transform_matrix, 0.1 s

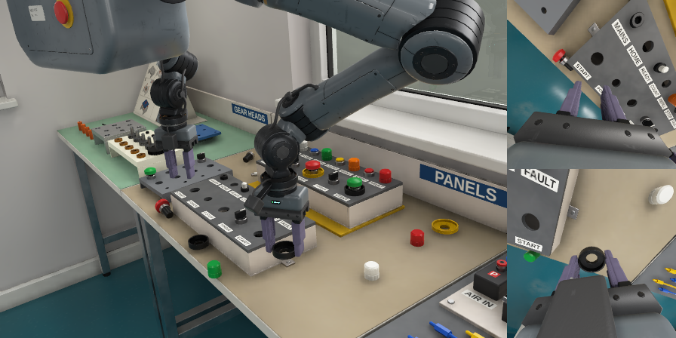R 158 -236 92, 0 1 -100, 33 -94 -1, 49. L 241 169 133, 0 0 -100, 42 -91 0, 38. Base. Camera -474 -803 601, 66 66 -37, 67 -73 -10
right matrix: 0.944 0.329 -0.001 0.158 0.329 -0.944 0.006 -0.236 0.001 -0.006 -1.000 0.092; gripper: 0.049
left matrix: 0.909 0.418 -0.001 0.241 0.418 -0.909 -0.001 0.169 -0.002 0.001 -1.000 0.133; gripper: 0.038
base: 0.000 0.000 0.000

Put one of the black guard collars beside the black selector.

right matrix: 0.926 0.378 -0.001 0.179 0.378 -0.926 -0.003 -0.188 -0.002 0.003 -1.000 0.101; gripper: 0.039
left matrix: 0.837 0.548 -0.001 0.281 0.548 -0.837 -0.002 0.179 -0.002 0.001 -1.000 0.137
